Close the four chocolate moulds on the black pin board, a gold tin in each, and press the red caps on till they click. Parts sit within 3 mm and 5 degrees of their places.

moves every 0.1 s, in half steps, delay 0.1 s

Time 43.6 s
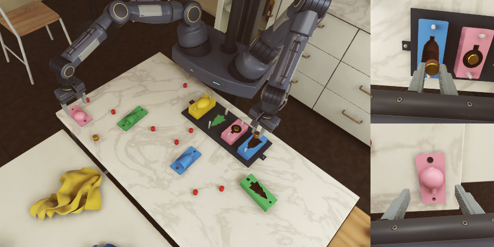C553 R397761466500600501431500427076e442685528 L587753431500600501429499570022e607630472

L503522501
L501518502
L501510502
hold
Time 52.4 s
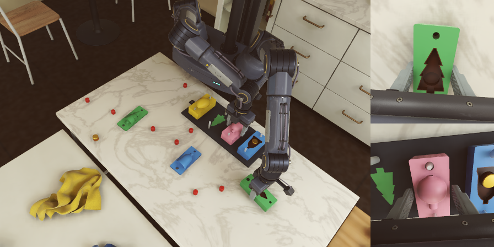C553 R568765446500600500571500429070e509677488 L584773377500600500421499439058e584663437

L499498503500500500490
L499498503499500498490
hold
hold
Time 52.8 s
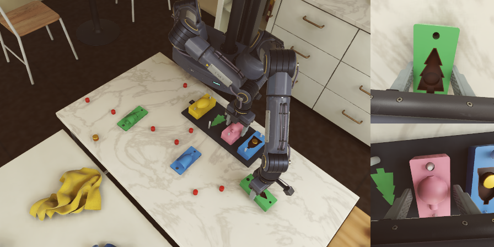C553 R568765446500600500571500429070e508677488 L584773377500600500421500439058e584663437

L501498502
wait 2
R501486502 L501488502
R499470503500500500472 L499474504
R492448503 L497444510498502501500
R480438503 L494422519500506500500
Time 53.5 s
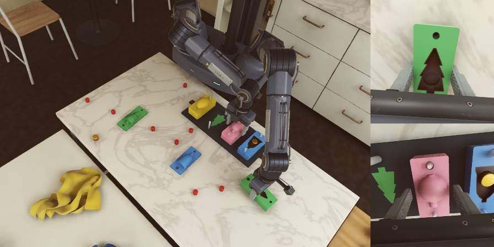C553 R568761446500600500571500429070e508674489 L584770377500600500421500439058e584660439

R453450500498504501500 L486412539500518500500
R425476497496508501500e442482516 L476426564500530500500
R392492494497512503500e425488521 L466452589500542500500
R375498494497514503500e418488525 L458478608502550499500
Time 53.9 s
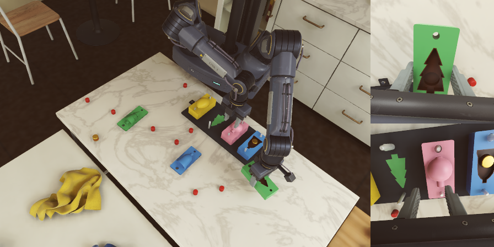C553 R557753445499600498568499427042e497669493 L581754386500600499413499452058e586646451

R363500492498514505500e418488532 L454492621502556499500
R363498492498514505500e421490535 L453494623500558500500
R359498493496514506500 L453496625500560500500
R359498493496514506500 L453496625500560500500
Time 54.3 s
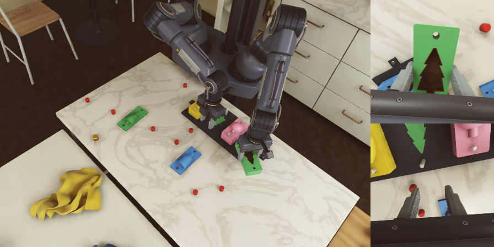C553 R529753443496600497560500420042e480666500 L572753410500600499401500490058e588635462

R359500493498514505500 L453498625502560499500
R363498492498514505500 L455498622502558499500
R359498491496514506500 L453498623500558500500
R361498492496514506500e448512533 L455496618501554502500
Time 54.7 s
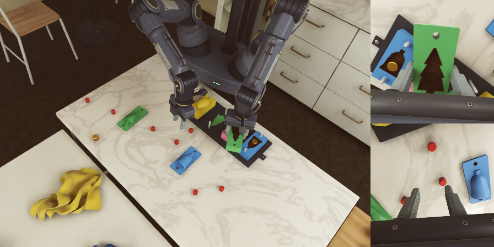C553 R500753441492600495552500415042e468665509 L562753435500600499405500532058e590629472

R361498492498514505500 L460496608503550501500
R361500492498514505500 L465496593502544499500
R363498492498514505500 L473498573500534500500
R361498490496514506500 L480498558500526500500
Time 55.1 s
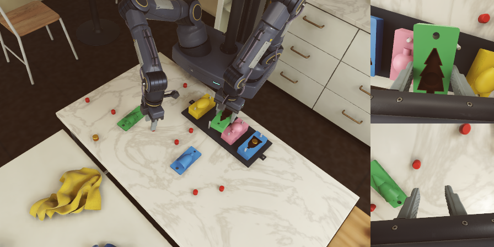C553 R471753439488599494543500410042e459668514 L554753456500600500422500562058e588627478

R363498492496514508500 L488500538500518500500
R368500492498514507500 L493502522500510500500
R372500493498514505500 L497506510
R378500493498512505500 L499506504
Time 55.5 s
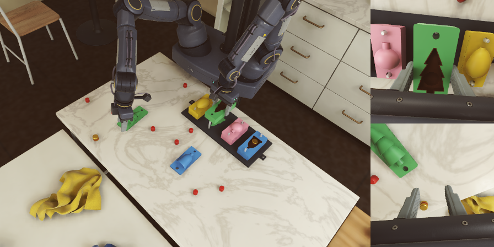C553 R443753437484598494534500406042e454674516 L551754463500600500429500571058e586627479

R400504493498510505500 L501504502
R421512494499508504500
R444526497499506504500
R466536499499504503500
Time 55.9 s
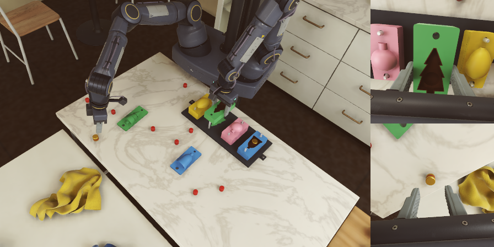C553 R423755436481598495527500404042e454682513 L551755463500600500429500571058e585627479

R483534500e495534493
R494522500
hold
hold
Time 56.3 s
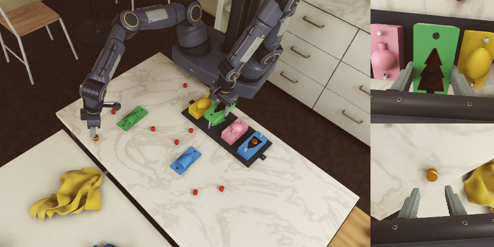C553 R419762435480598495526500403042e453687512 L551755463500600500429500571058e585627479

R503498503
hold
hold
hold
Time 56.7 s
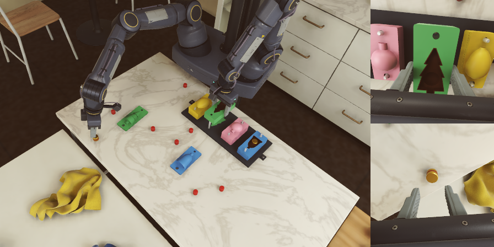C553 R419762435480598495526500403042e453686512 L551755463500600500429500571058e585627479

hold
R503498501 L503498501
R504498501 L504498499
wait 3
R501508502 L501506504
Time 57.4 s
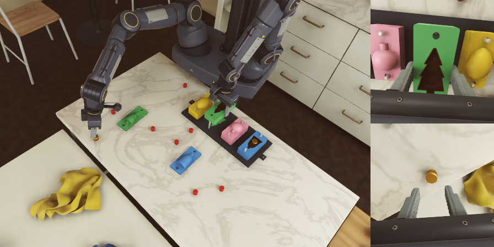C553 R420762435480598495526500403042e453686512 L552755463500600500429500571058e586627478

R501522502 L499516504502502499500
R501534502 L499522504
R501538502 L501524502500500500500
R501532502 L501532502
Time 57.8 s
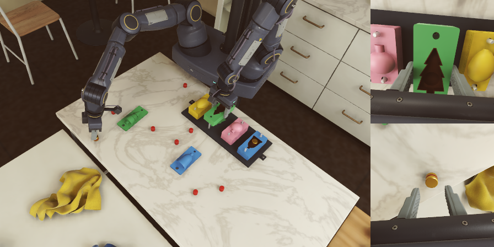C553 R420768435480598495526500403042e453690511 L551759463500600500429500571058e581629476

R501522502498502501460 L501538502
R501514502498502501460 L503538501
R501506504501500502460 L503536501
L501526502
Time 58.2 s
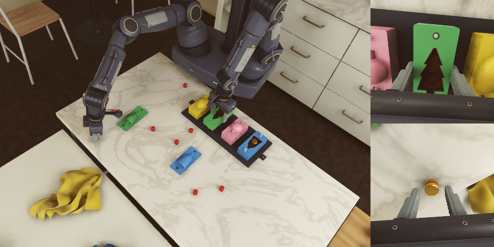C553 R419772435480598494525500403029e452691511 L551768463500600500430500571058e572634472

R503498501500500500471 L501518502500500500512
L501508502
hold
L501500502
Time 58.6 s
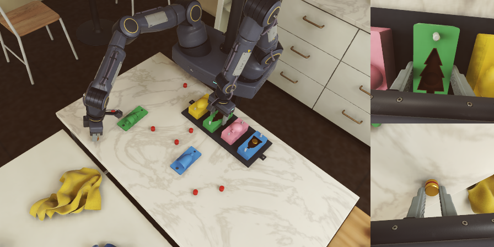C553 R419772435480598494525500403022e453691511 L551770463500600500429500571059e568635470

hold
hold
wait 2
R505486502 L503488501
R512472504 L503474501
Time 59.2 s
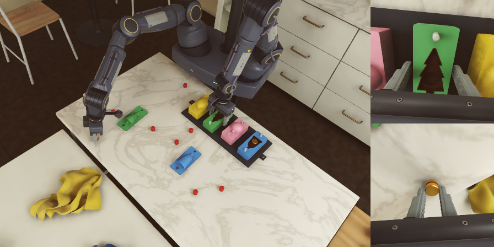C553 R420771435480598494525500403022e453691511 L551770463500600500429500571070e569635470

R531442508 L503446501
R554422515 L506424498
R584416521e504422528 L519418489
R609430525e510426528 L536430476500502500500
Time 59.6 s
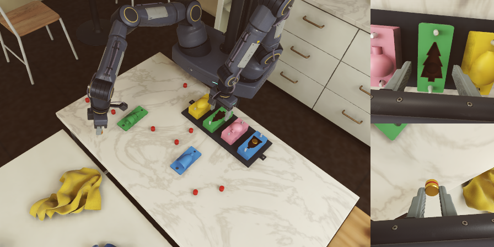C553 R430758438479598494525499403022e453678516 L553756462500600500430500571070e585628477

R622456526 L558454456
R629480528 L580478438500504500500
R630496530 L595494426
R632498531 L601498421499504498500
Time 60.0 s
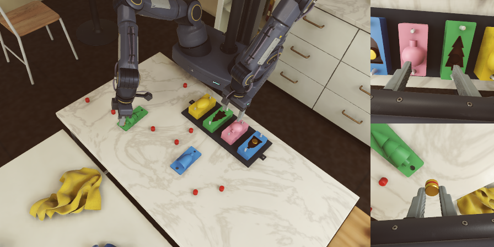C553 R455752443479598494525500403022e457665519 L568750450499600501431499573070e601626478

R628498531 L602500423499504498500
R632500531e534478483 L604500422499504498500
R632500529 L602500423498504501500
R630500530 L595498428498504501500
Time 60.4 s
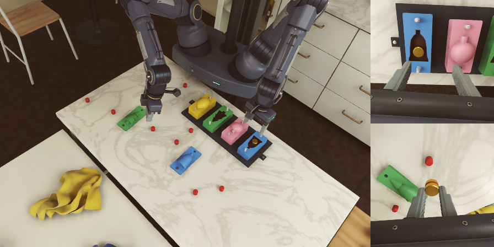C553 R482752449479598494525500403022e465659516 L589750434499600501433499575070e608628476

R625498529 L582498439499504498500
R628500531 L568500448499504498500
R628500531 L549500464
R628500531e559498464 L535498473
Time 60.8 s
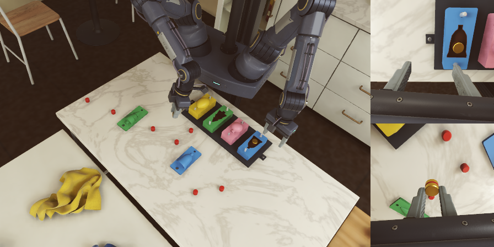C553 R509752455479598494525500403022e476656510 L603751422500600501435499576070e610631471

R626498531e564500464 L519498487
R622498533e568502465 L509498495
R622498531
R612498528 L501498502500502500500
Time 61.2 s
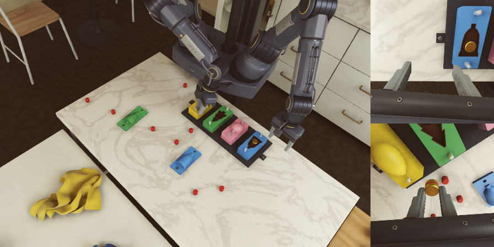C553 R535752461479598494525500403022e491656503 L606750420500600500435500576070e611631470

R591498523
R573500519
R552500513
R533500509
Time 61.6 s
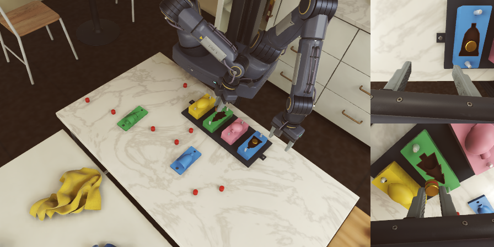C553 R551752464479598495525500403022e502656499 L606751420500600501436499577070e611631470

R515510507
R506520504
R501522502
R501516502
